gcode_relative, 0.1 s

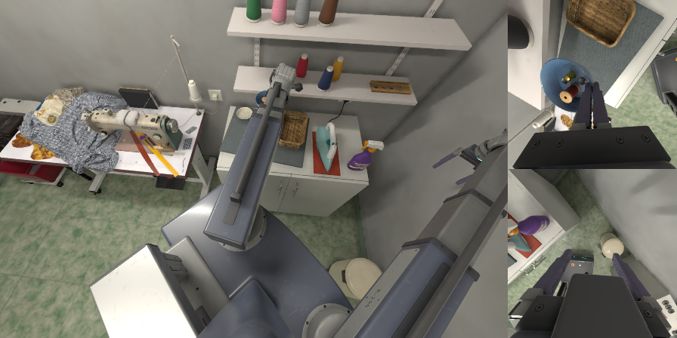R 793 -169 324, 0 0 -100, 0 -100 0, 80. L 486 505 337, 12 30 -95, -33 -89 -32, 2. Camera 2 50 1004, 30 36 -88, 77 -64 0

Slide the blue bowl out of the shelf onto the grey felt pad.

T1 G91 G1 X0.0 Y0.1 Z0.0
T2 G91 G1 X-4.9 Y4.5 Z-0.1 A-0.1 B0.0 C0.5 S0.0
